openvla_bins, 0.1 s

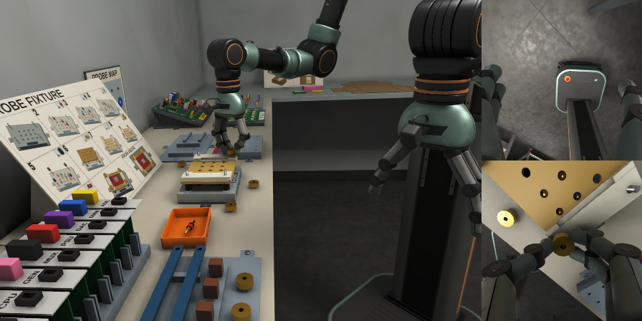R -23 -31 860, 5 94 34, -73 -20 65, 14, tips 0 -16 144, 12 15 146, -12 15 146. L 261 61 474, 5 94 35, -61 -25 75, 126, tips 0 75 145, 12 -74 147, -12 -74 147. Base. Camera 348, -5 -94 -35

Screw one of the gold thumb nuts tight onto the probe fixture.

128 128 128 130 168 143 0 128 128 128 128 128 128 128 128 128 128 128 128 128 128 128 255 128 128 128 128 128 128 128 128 128 128 128 128
